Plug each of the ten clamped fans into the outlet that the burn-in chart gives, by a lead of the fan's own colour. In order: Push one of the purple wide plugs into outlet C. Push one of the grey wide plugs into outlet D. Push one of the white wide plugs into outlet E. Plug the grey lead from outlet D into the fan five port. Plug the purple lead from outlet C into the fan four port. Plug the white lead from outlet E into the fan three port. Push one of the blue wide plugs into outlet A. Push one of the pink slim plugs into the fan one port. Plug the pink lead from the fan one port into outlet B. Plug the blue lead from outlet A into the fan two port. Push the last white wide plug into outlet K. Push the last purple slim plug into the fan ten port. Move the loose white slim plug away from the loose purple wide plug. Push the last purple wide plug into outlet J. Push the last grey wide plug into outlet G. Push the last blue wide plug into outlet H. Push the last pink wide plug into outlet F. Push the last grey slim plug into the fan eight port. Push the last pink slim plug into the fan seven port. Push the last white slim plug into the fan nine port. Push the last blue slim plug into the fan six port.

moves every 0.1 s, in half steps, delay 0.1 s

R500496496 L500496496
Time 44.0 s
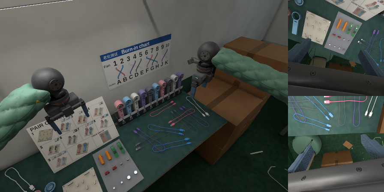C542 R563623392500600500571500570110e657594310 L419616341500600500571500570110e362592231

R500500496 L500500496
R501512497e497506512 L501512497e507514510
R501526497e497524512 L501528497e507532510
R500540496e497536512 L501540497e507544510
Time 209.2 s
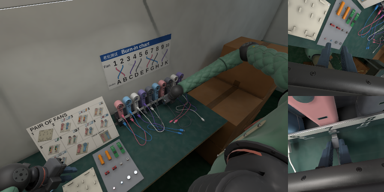C542 R530705457472588539582500557015e657601456 L418650304531587539554450567024e436588162

R493498514
R490498518
R490498516
R492498512
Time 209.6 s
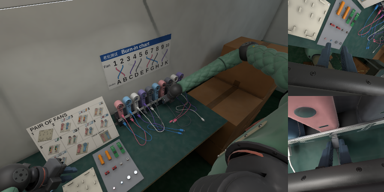C542 R529705459473588539582500557015e656601457 L418650304531587539554450567024e436588162

R501498502
R505498498
R505498496
hold
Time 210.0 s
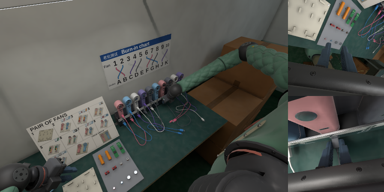C542 R529705459472587540582500557015e657601456 L418650304531587539554450568024e436588162

hold
R500496500500500500500
R498496505
hold
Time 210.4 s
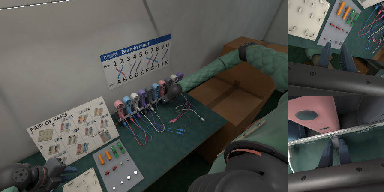C542 R529705459473588539582500557015e656601456 L418650304531587539554450567024e436588161

R498498505501500502510
R499498503
R502494499e490494502
R506478493
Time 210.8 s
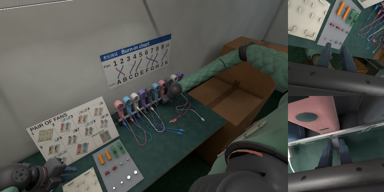C542 R529705459473588539582500557025e656600457 L418650304531587539554450568024e436587162

R512460483500504500500
R523454468500520500500
R528460454500540500500
R527472448500554500500
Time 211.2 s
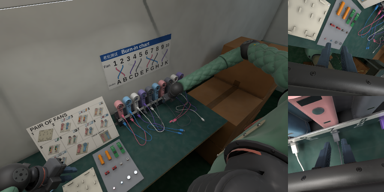C542 R533696453479588543590500544025e658599457 L418650304531587539554450567024e436587161

R523484450500558500500
R523492450499560498500
R523496450499560498500
R524496447500562500500
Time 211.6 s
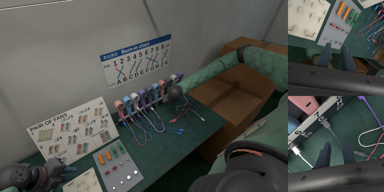C542 R537694442499588548600500501025e650606456 L418650304531587539554450567024e436587162

R526496446500562500500e452536496
R524496447500562500500
R524496445499562498500
R520498447499560498500e456526496
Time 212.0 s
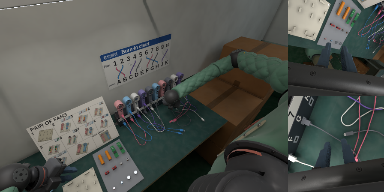C542 R542694431521588543590500456025e643614455 L418650304531587539554450567024e436587162

R520500447500560500500e448490506
R519498445500560500500e442464513
R521498444500562500500e442454513
R521498444500562500500e451462509
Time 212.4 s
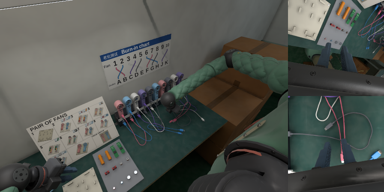C542 R545694419537588530562501421025e633609457 L418650304531587539554450568024e436587162

R520500443498562501500e463472506
R520500443498562501500e480496500
R518500443498560501500e500520496
R518502443498560501500
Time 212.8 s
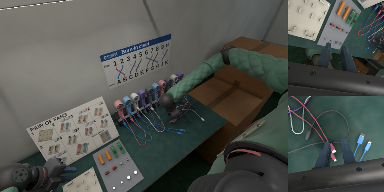C542 R549694407546588510520500402025e630607457 L418650304531587539554450567024e436587162

R516504444498560501500
R515506445498558501500
R512510449500554500500
R508522465500538500500
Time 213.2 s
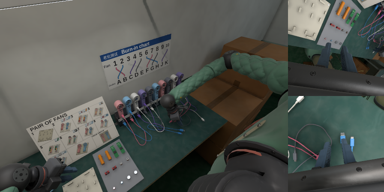C542 R551696395546588489477500403025e635615455 L418650304531587539554450567024e436587162

R505530482500518500500
R504520494500508500500
hold
hold
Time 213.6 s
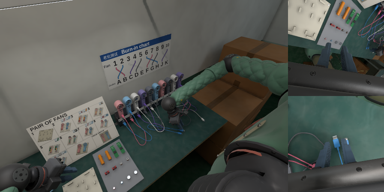C542 R552700393545588485468500405025e637618454 L418650304531587539554450567024e436587162

hold
R504516505500492500500
R506534508500488500500
R505540506500490500500
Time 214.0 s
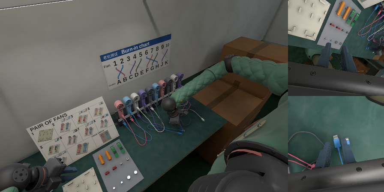C542 R552704393546588487473500404025e636619454 L418650304531587539554450567024e436587162

R503536503
R502522499
R502508499
hold
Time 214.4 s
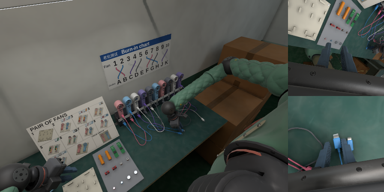C542 R552710394546588488475500403025e635622453 L418650304531587539554450567024e436587162

R502498499
R502498499501500502475
hold
hold
hold
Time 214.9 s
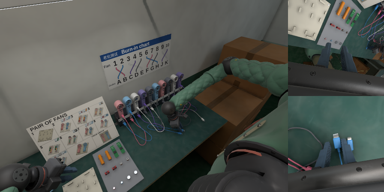C542 R552710394545588488475500403015e635622453 L418650304531587539554450567024e436587162

hold
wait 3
R502478499e494486505
R504454500498498501500
R509428505498488501500
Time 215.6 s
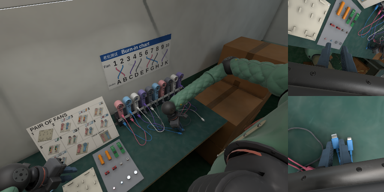C542 R552707394545589489475500403015e636619454 L418650304531587539554450567024e436587162

R515412509500474500500
R522400514502458499500
R527402521501444497500
R527408525499436498500
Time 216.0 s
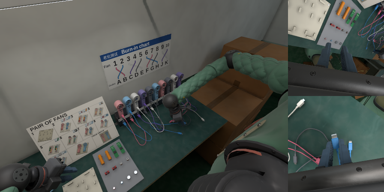C542 R556688396546589500499500400015e637607457 L418650304531587539554450567024e436587162

R524420529499436498500e500430515
R519434537500436500500e506430513
R514446546502436499500
R507460554502436499500
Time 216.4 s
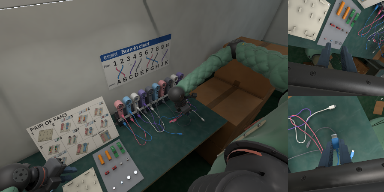C542 R560672404541589521546500411015e640592460 L418650304531587539554450567024e436588162

R502472558500436500500
R498482563500436500500
R495492566500436500500
R491500572500434500500e547462496
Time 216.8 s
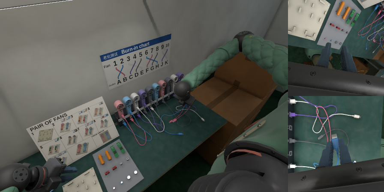C542 R559667417527588538581500442015e649583460 L418650304531587539554450567024e436588162

R489508573501434502500e552464494
R488516569501434502500
R486526570500434500500
R485542573500434500500
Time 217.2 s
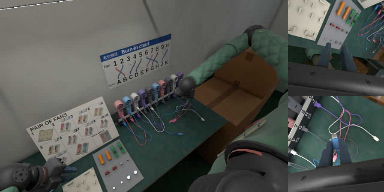C542 R557670432506588546599500487015e661577458 L418650304531587539554450567024e436587162

R482554572501436502500
R481566566499442503500e530504493
R482574561499448503500
R479574556501454502500
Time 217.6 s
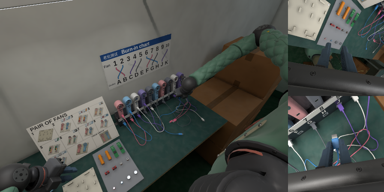C542 R552683447485588544595500532015e669578456 L418650304531587539554450568024e436587162

R479570551500462500500
R479562545498474501500
R479558540498484501500e476534504
R480548533e481546502
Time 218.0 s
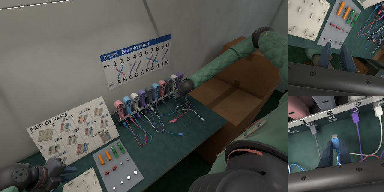C542 R548698459475589539584500555015e666583456 L418650304531587539554450568024e436588162

R485538524501498502500
R493518514
hold
hold
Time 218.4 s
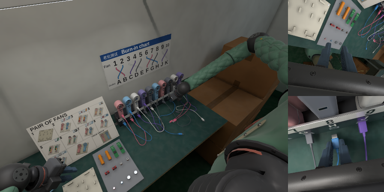C542 R545705464473588539582500557015e665588456 L418650304531587539554450567024e436587162

hold
hold
hold
R499500507
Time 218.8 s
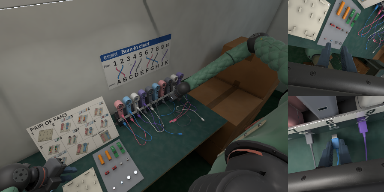C542 R545705463473588539582500557015e665588456 L418650304531587539554450567024e436587162

R498500514
R496498515
R496496511
R496496511
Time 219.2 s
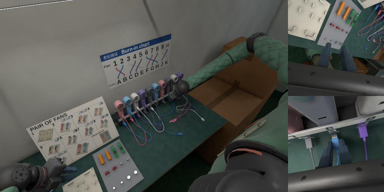C542 R543705466473588539582500557015e664588457 L418650304531587539554450568024e436587162

R494498511
R491498515
R489498518
R490498518
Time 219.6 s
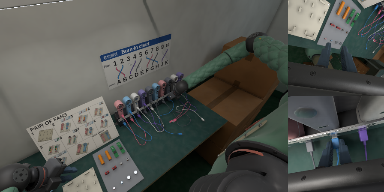C542 R542705468474589538583500556015e662588457 L418650304531587539554450567024e436587162

R494498511
R499498503
R504498498
hold
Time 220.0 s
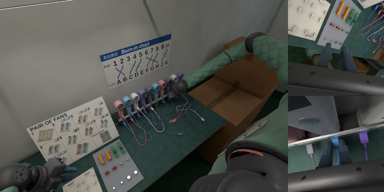C542 R542705468474588539583500556015e662588457 L418650304531587539554450568024e436587162

hold
hold
R503498497500500500510
hold
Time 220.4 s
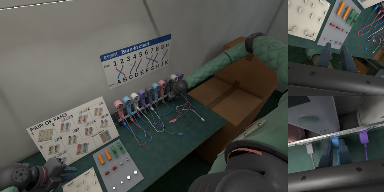C542 R542705468474588539583500556015e662588457 L418650304531587539554450568024e436587162

hold
hold
R505486498 L517500512499496503500
R508466494 L540508535498486505500
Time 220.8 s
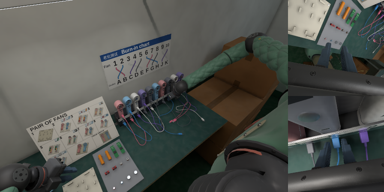C542 R542704468474588539583500556025e663588457 L419650305530587539554450568024e436587162

R517442488 L561514558498478510500
R527424483e532462494 L577520573497472512500
R545420484500504500500e548456489 L580520580497470512500
R569428488500506500500 L580520584495468513500
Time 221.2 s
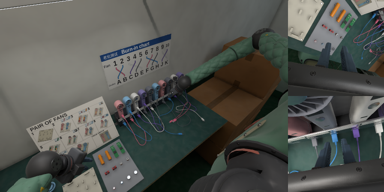C542 R548690465474588539583500555025e672580455 L434655320515590541543456579024e426582173

R584440492500508500500 L571520584494470511500
R588450495498508501500 L563520586496472511500
R587456498500508500500 L556518584496472511500e416464663
R583462500500508500500 L557516577495474509500e428462675
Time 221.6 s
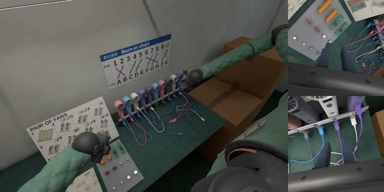C542 R566679464476588541586500551025e693575447 L447660338499592539528463588024e408574202

R583464500500508500500 L559516576493476510500e436474683
R588468500500508500500 L565516571493476510500e450484690
R590466501500508500500 L577516564493474510500e463496695
R590466499500508500500 L582516555493476510500e478500692
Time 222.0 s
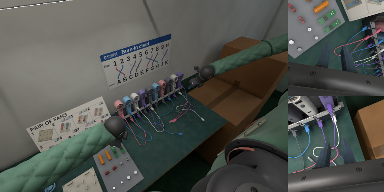C542 R584671464478588542589500546025e713574434 L462664354486593533514469594024e398570241

R596466498500510500500 L590518547493476508500e495512696
R598462499500510500500 L592516544493474508500e507516694
R600466498499510498500 L588522544491474509500e521528691
R599464501502510499500 L582518550491474509500e536526686
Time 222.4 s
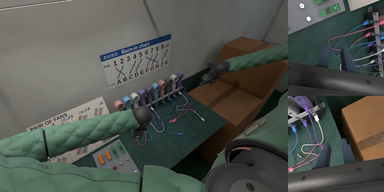C542 R606664464482588543592500539025e734577415 L481668365474594524498475597024e399574283

R598464499500510500500 L579522554490474507500e546528673
R603464499500510500500 L579522558490474507500e559536664
R607460500500512500500 L582522564490472507500e569538657
R611458498502512499500e557522393 L587522570490470507500e584542655
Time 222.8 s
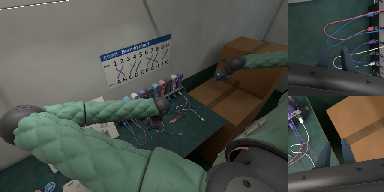C542 R628657464485588544595501531025e751583390 L499674378466593510479482596024e412581319

R604464497501510497500e546526402 L588524572487472506500e588546640
R590468499499510498500e533522419 L590526573486472504500e595550631
R562474501500506500500 L588526572488472503500e598550614
R530486498 L588530572488472503500e599552602
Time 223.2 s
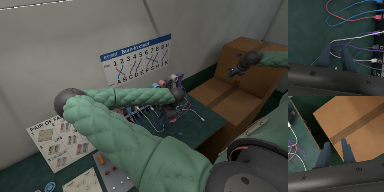C542 R647651464488588545597500525025e759588370 L519680394461592493459490591024e432591346

L585530571488474503500e601550592
L587532570488474503500e606538588
L585540567488474503500e613514589
L574550556490478502500e602520570
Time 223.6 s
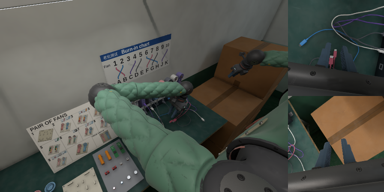C542 R648651464488588545597500525025e759588369 L538688409462589476442497581024e454598364

L557556542494484501500e582542546
L526558519497492499500e548546520
L503544501
R497494497 L496524495
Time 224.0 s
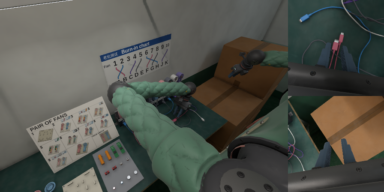C542 R648651464488588545597500525025e759588369 L546700415464588469436500576024e465605370

L497504497
hold
hold
hold
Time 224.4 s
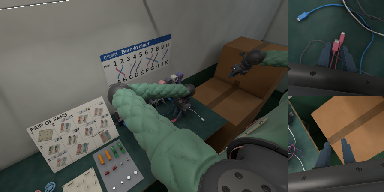C542 R648650464488588545597500525025e759588369 L545701415464588470436500577024e465605370

hold
R496496495 L497498497
R495494494 L494498496
hold
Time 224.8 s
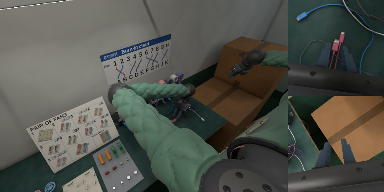C542 R648650464488588545597500525025e759588370 L545701415464588470436500577024e464605370

R498496496
hold
L501498497500500500497
L501506497505502496500
L499518498510506489500
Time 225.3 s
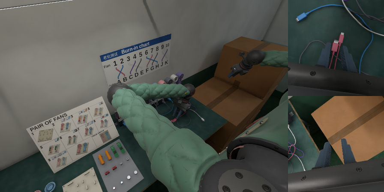C542 R648650464488588545597500525025e759588370 L545701415464589470436500577021e464606369

L499526498509506487500
L499532498505504491500
L499526498503502497500
L499514498
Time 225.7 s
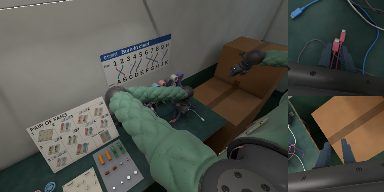C542 R648650464488588545597500525025e759588370 L545707415470592476439501579021e461609367

hold
L501498497
L501498497500500500479
hold
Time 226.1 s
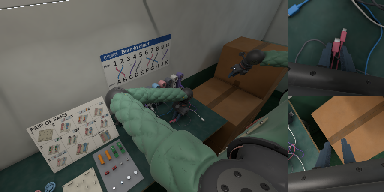C542 R648650464488588545597500525025e759588370 L545709415470592477439500579021e462610367

hold
hold
hold
hold
L499476498
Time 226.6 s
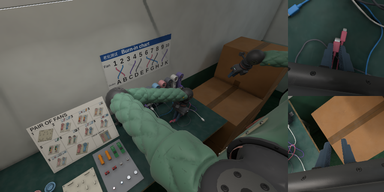C542 R648650464488588545597500525025e759588370 L545709415470592476439500579015e462610367

L499452498500502500500
L494428501500512500500
L490418502499526503500
L486424508498542505500
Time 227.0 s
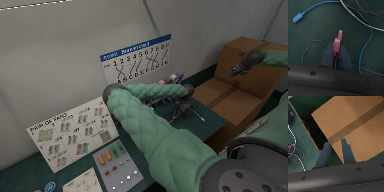C542 R648650464488588545597500525025e759588370 L544696416467592480447500585015e459600367

L482438513496556506500
L479454516497564508500
L478464519499564507500
L477476522499562507500
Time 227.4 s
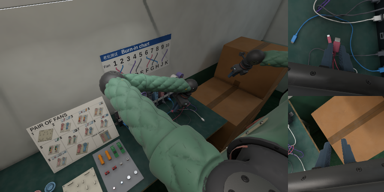C542 R648650464488588545597500525025e759588370 L540685420457590495489500599015e459587370

L471484528501564506500
L471496533502564504500
L470506536501562502500
L468518541501564502500
